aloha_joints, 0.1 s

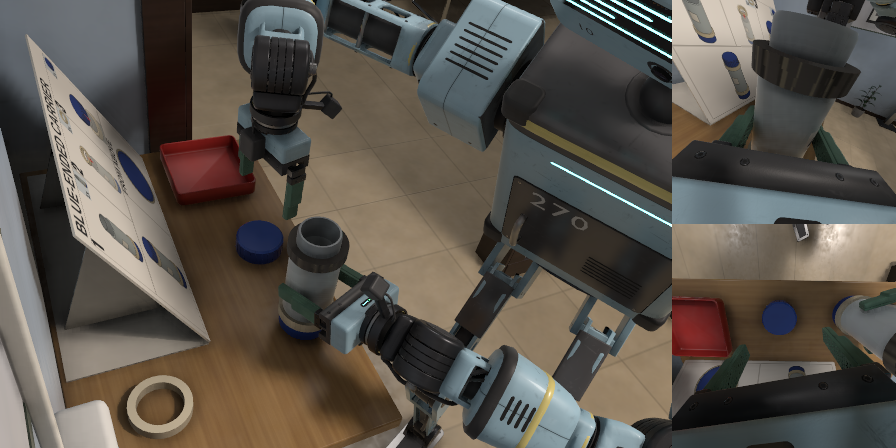R joints -13 90 52 129 -83 98 -127, 352 -413 139, 0 1 -100, 24 97 1, 103. L joints 85 0 -79 83 102 -22 132, 411 -282 90, -9 -98 -17, -100 9 0, 71. Torso joints 385. Camera 930 27 782, -64 -35 -69, -59 79 15
[1.478, -0.009, -1.387, 1.455, 1.779, -0.386, 2.311, 0.65, -0.223, 1.572, 0.900, 2.251, -1.453, 1.703, -2.211, 0.93, 0.385]

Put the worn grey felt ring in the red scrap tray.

[1.480, -0.008, -1.388, 1.456, 1.778, -0.386, 2.314, 0.56, -0.157, 1.691, 0.939, 2.211, -1.314, 1.740, -1.828, 0.93, 0.385]
